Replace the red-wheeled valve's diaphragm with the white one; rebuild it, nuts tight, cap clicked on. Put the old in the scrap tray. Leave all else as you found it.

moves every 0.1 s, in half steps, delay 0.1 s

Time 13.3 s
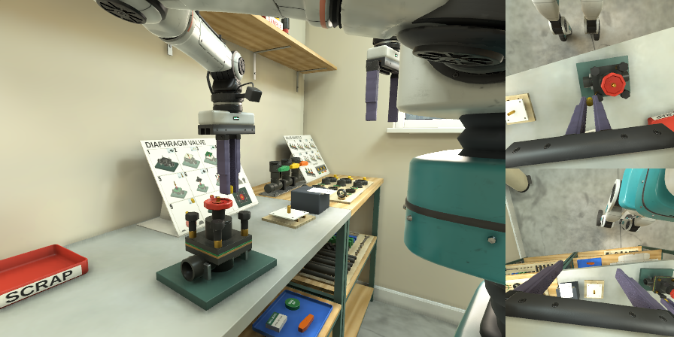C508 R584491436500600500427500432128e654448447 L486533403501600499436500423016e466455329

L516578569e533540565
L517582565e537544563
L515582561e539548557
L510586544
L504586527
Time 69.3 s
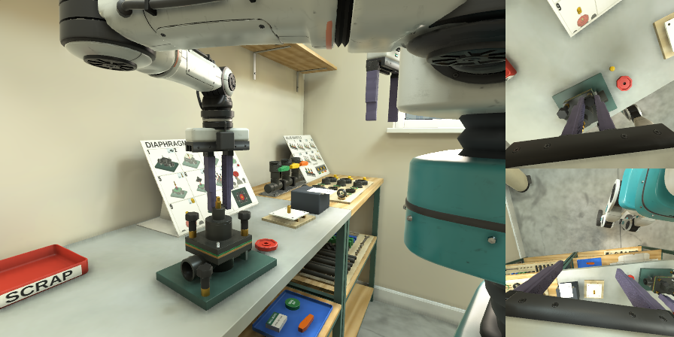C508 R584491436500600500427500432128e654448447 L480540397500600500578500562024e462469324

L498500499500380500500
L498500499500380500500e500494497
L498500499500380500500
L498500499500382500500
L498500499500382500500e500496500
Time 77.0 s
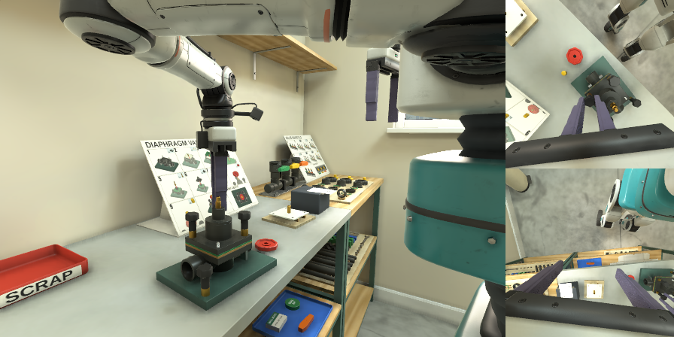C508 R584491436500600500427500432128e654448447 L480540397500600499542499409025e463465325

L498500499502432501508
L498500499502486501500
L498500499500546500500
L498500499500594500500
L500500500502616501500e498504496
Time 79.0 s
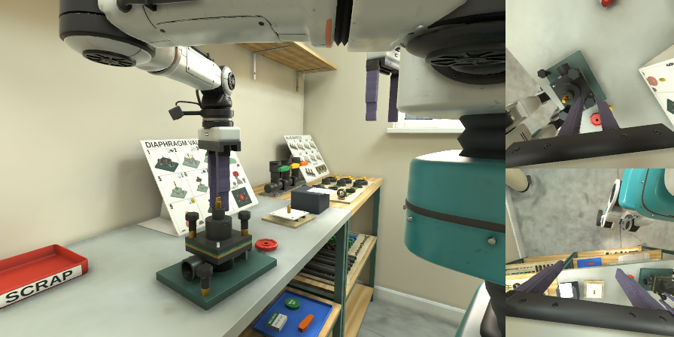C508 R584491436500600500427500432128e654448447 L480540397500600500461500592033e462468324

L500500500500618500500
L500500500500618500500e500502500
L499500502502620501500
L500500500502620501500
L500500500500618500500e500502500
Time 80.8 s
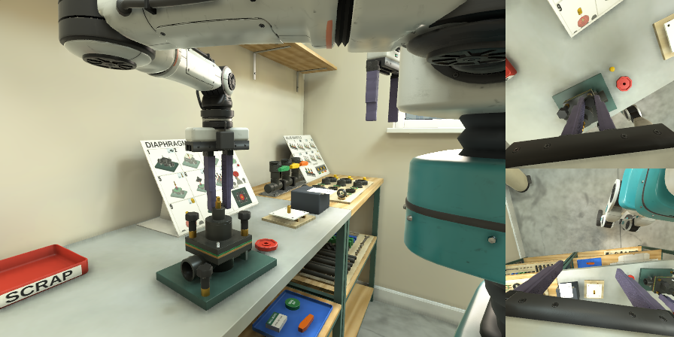C508 R584491436500600500427500432128e654448447 L480540397500600500578500563025e462469324

L500498500498380499500e500498500
L500498500498380499500
L500498500500380500500e500492497
L500498500500382500500
L500498500500382500500
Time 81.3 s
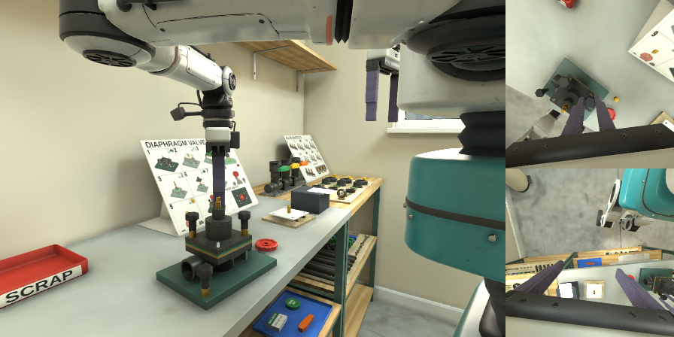C508 R584491436500600500427500432128e655448447 L480540397500600500478500598025e462468324

L500498500501380498500e500494497
L498496499501380498500
L500496500500380500500
L500496500500380500500e500492497
L500496500501380498500
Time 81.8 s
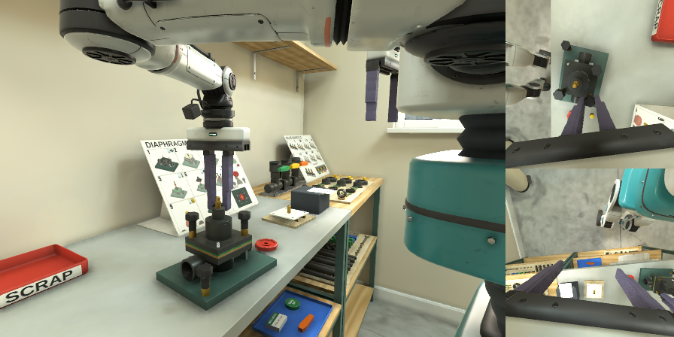C508 R584491437500600500427500432128e654448447 L480540397500600500403500523025e463467324

L500496500501382498500
L500496500500382500500e502492501
L500494500501380498500
L500494500501380498500
L500494500500380500500e500494497
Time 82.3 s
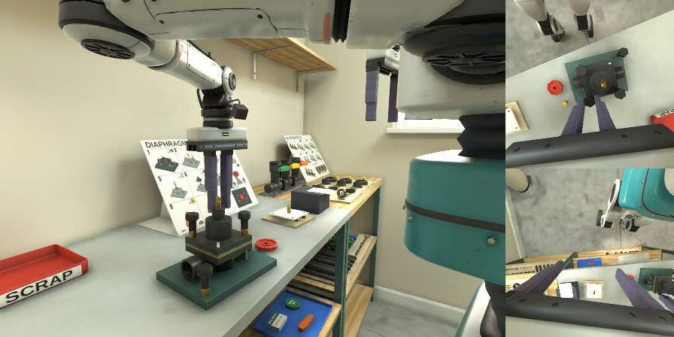C508 R584491437500600500427500432128e654448447 L480540397500600500437500422025e463466324

L500494500500380500500
L501500498500382500500e502490501
L500502500501382498500
L500500500501382498500
L501500498500388500500e502490501
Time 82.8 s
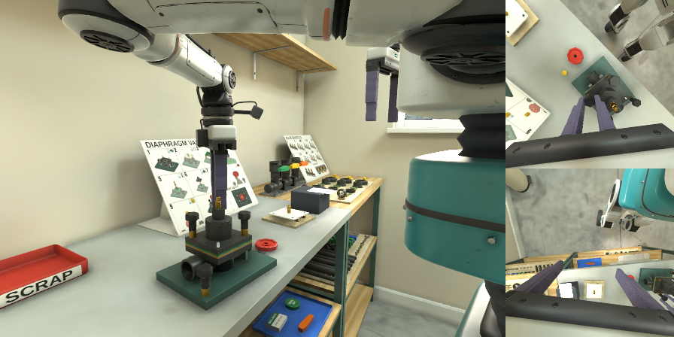C508 R584491436500600500427500432128e654448447 L480539397500600500542500409025e463464324

L501500498500430500500
L500500500500476500500
hold
hold
L500488500500508500500
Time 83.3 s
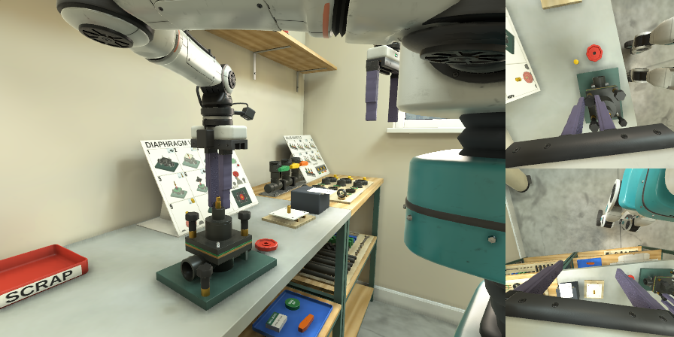C508 R584491436500600500427500432128e654448447 L480539397500600500576500435025e463463324

L500478500500520500500
L500470500500540500500
L502468504500560500500
L505474517500576500500
L509484528500586500500
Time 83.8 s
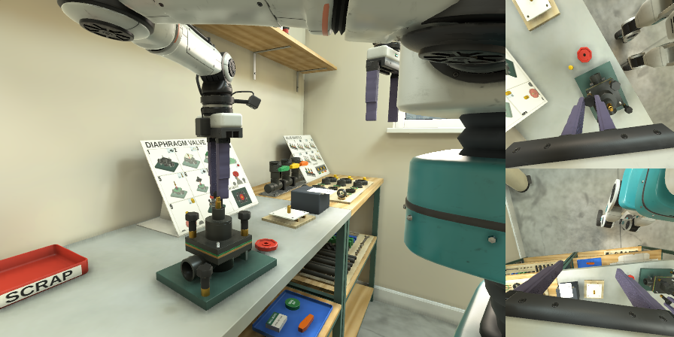C508 R584491436500600500427500432128e654448447 L480532398500600500548500412025e463461324

L513496538499594502500e517502539
L514506547499600502500e522502546
L512516543502602501500e519510541
L509528530503600500500e512520530
L505542517502600501500e506526518
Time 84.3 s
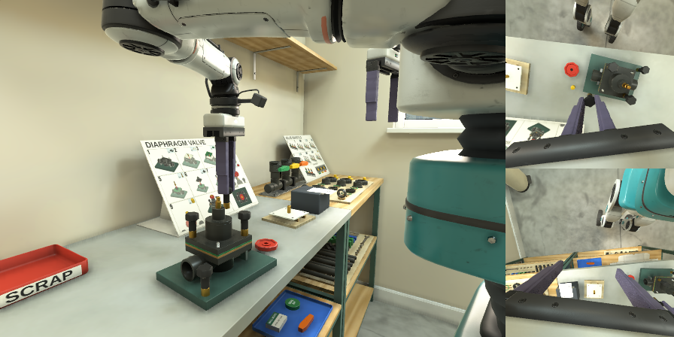C508 R584491437500600500427500432128e654448447 L483534408500600500460500408025e467463334

L502552507500602500500e502530510
L500554500500602500500e499528502
L498554499500600500500
L498552499502596501500
L500548500502586501500
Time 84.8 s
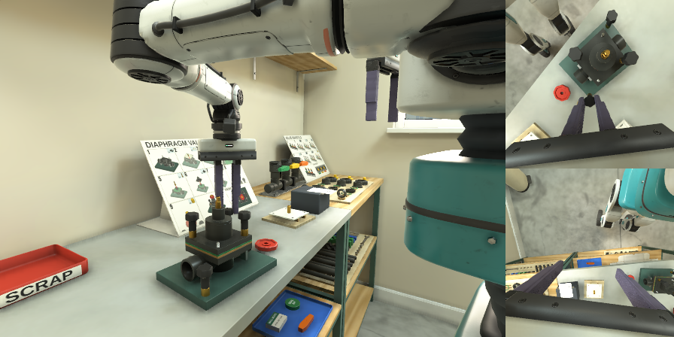C508 R584491436500600500427500432128e654448447 L483548410500600500402500478025e468470337

L500538500500564500500
L500528500500540500500
L500518500500520500500
L500514500
hold
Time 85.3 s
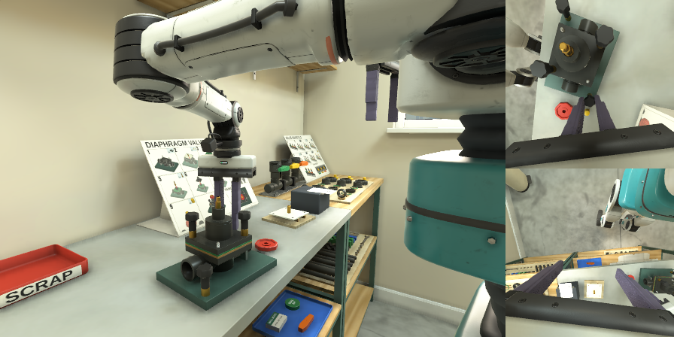C508 R584491436500600500427500432128e654448447 L483556410500600500402500522025e468476337

L500502500500500500510
Le500492500
hold
hold
hold
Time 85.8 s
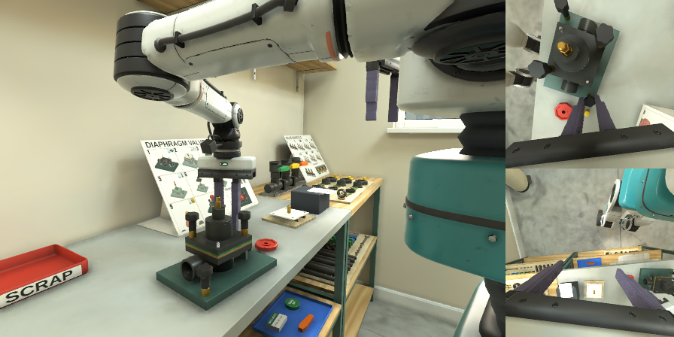C508 R584491436500600500427500432128e654448447 L483556410500600500402500522030e469476337

hold
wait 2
L502480501500514500500
L500458500500532500500
L498436499500562500500
L497422495500588500500
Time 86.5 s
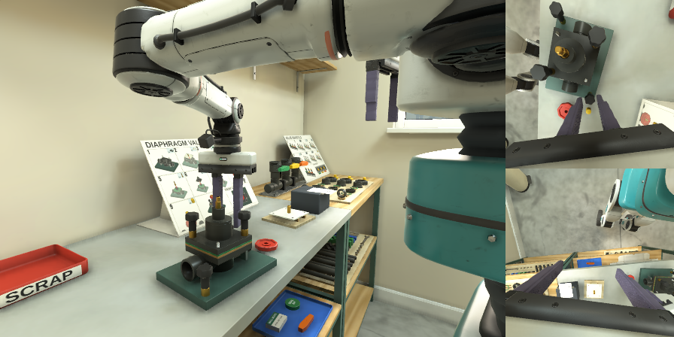C508 R584491436500600500427500432128e654448447 L483552410500600500405500533035e468474337

L488422477500600500500e487462474
L477432458500606500500e480462455
L465442441500608500500
L459448433500606500500
L458452430500606500500
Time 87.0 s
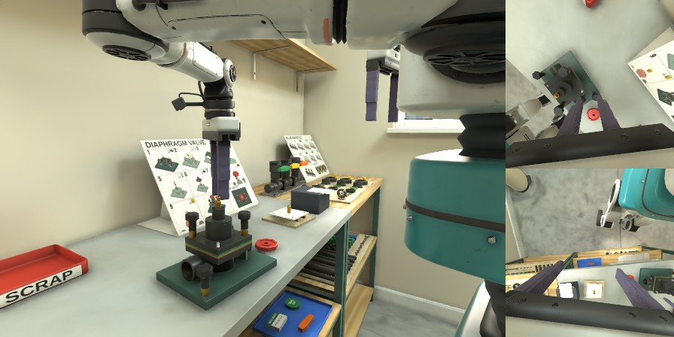C508 R584491436500600500427500432128e654448447 L478533401500600500469500595035e464465327

L460454432499606502500e481486431
L465468441499598502500e487490443
L474488456499588502500e491500457
L484520472498584499500e494510472
L491546485497582500500
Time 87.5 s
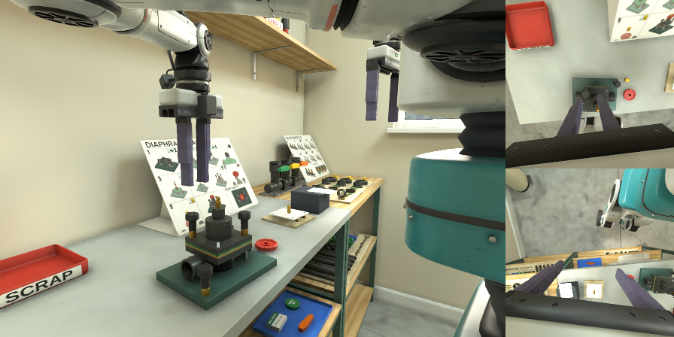C508 R584491436500600500427500432128e654448447 L469524385500600501558500582035e459463310

L497554495499572502500
L498550499500558500500
L500534500500540500500
L500520500500522500500
L500508500500510500500
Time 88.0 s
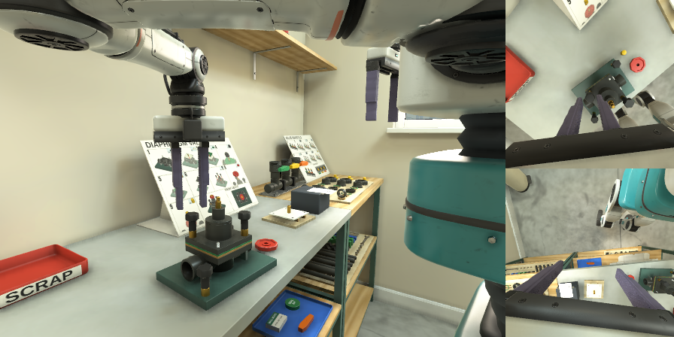C508 R584491436500600500427500432128e654448447 L468535383500600500594500535035e459469308

hold
hold
L499510502
L499520502
L500520500
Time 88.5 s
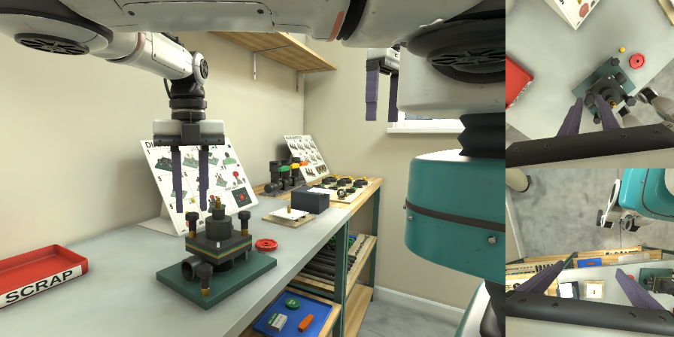C508 R584491436500600500427500432128e654448447 L468537383500600500595500531035e458470309

L501514498500500500481
hold
L500502500
hold
hold
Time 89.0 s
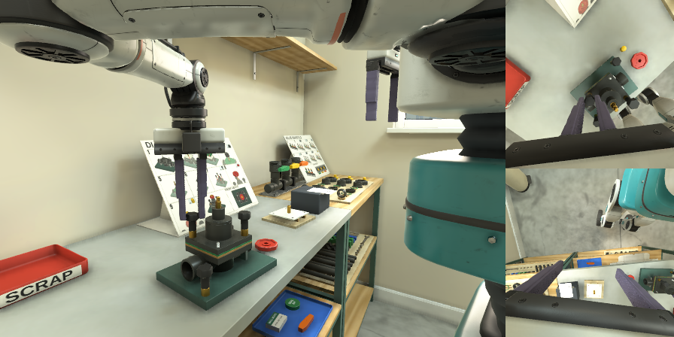C508 R584491436500600500427500432128e654448447 L468540383500600500595500530025e458471309

hold
L499500502500492500500
L499500502500450500500
L499500502500404500500e500496500
L497500500500384500500
L497500500500380500500
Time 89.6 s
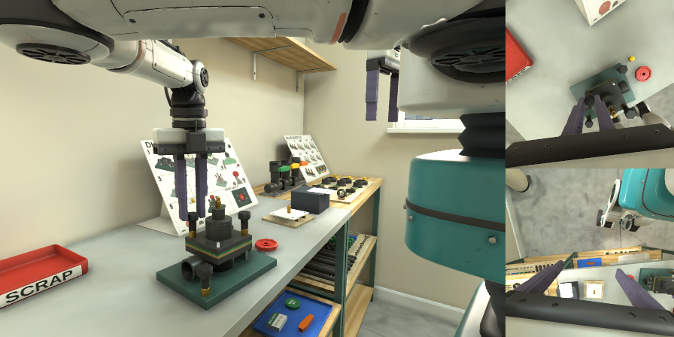C508 R584491436500600500427500432128e654448447 L468540383500600500578500562025e458471309

Re498500499 L497500500500380500500e500496500
L497500500500380500500
L497500500500378500500
L496500499500378500500e500498497
L497500497500380500500
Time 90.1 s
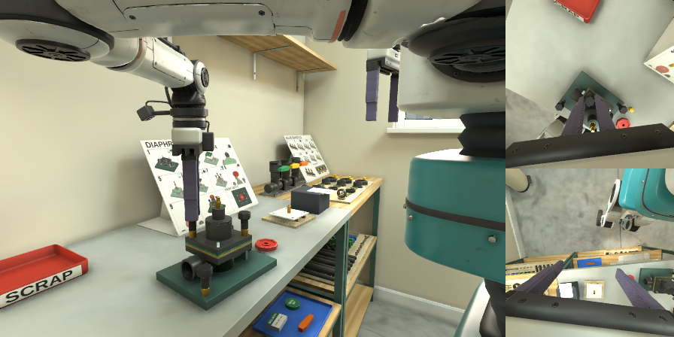C508 R584491436500600500427500432128e655448447 L468540383500600500479500598025e458471309

L497500497500380500500e500496497
L497500497500380500500
L497500497500380500500
Re498500499 L498500496500380500500e500496497
L498500496500380500500
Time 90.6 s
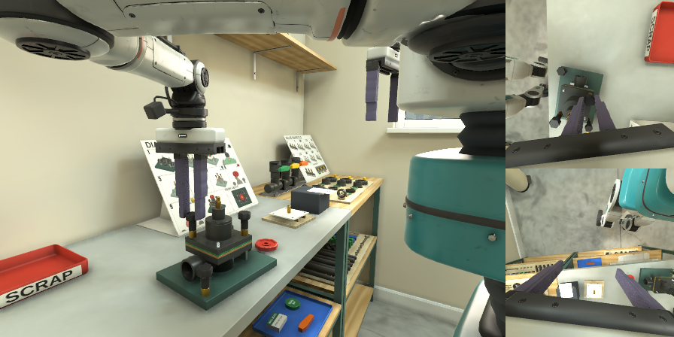C508 R584491437500600500427500432128e655448447 L468540383500600500403500524025e458470309

L498500496500380500500
L500500497500378500500e500498497
L500500497501378498500
L500500497501380498500e500496497
L500500497501380498500
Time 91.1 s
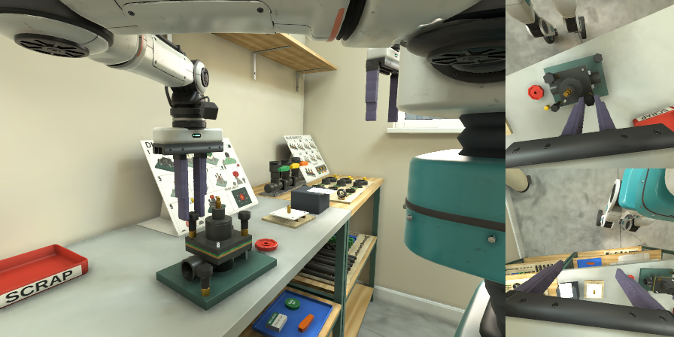C508 R584491436500600500427500432128e655448447 L468540383499600500436500423025e459470309

L501500498501380498500
L501500498501380498500e499496494
L501500498501382498500
L501500498501382498500
L500500500501388498510e499498494
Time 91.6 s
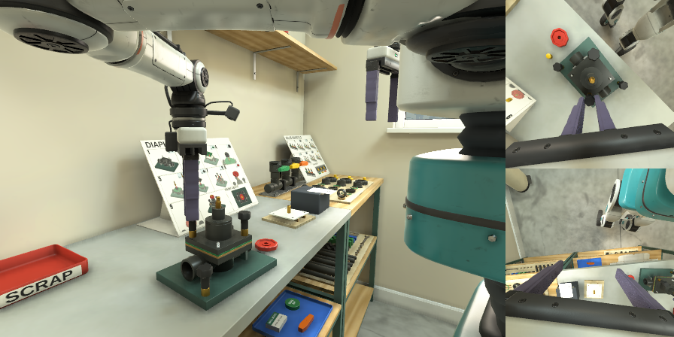C508 R584491436500600500427500432128e655448447 L468540383500600499542500409025e459469309

L500500500501430498508
L500500500502486501500
L500500500502548501500
L502500501500594500500
L500500500498614499500e500502500
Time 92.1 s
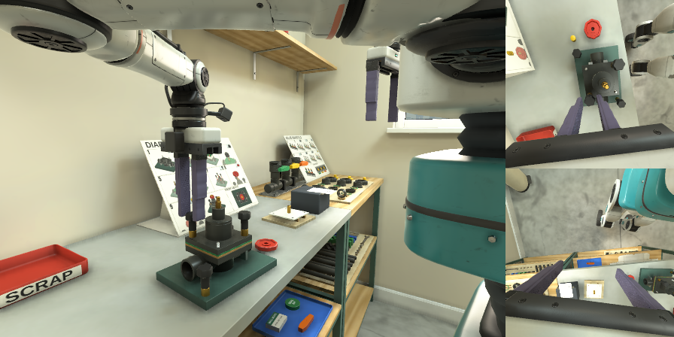C508 R584491436500600500427500432128e655448447 L468540383499600500572500430033e459469308

L500500500500618500500
L500500500500620500500
L500500500500620500500e500498497
L500500500500618500500
L500500500500618500500
